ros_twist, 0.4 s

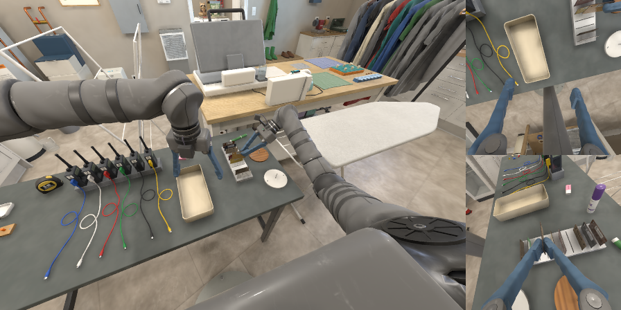R 573 -249 98, -1 76 -65, 99 -6 -9, 0. L 415 -22 232, 0 0 -100, -39 -92 0, 124. Camera 96 -26 628, 65 -23 -72, -33 -94 0

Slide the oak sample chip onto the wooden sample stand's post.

right_twist: {linear: {x: 0.003, y: -0.024, z: 0.017}, angular: {x: 0.45, y: 0.25, z: -0.47}}
right_gripper: {position: 0.000}
left_twist: {linear: {x: 0.000, y: 0.000, z: 0.000}, angular: {x: 0.00, y: 0.00, z: 0.00}}
left_gripper: {position: 0.124}
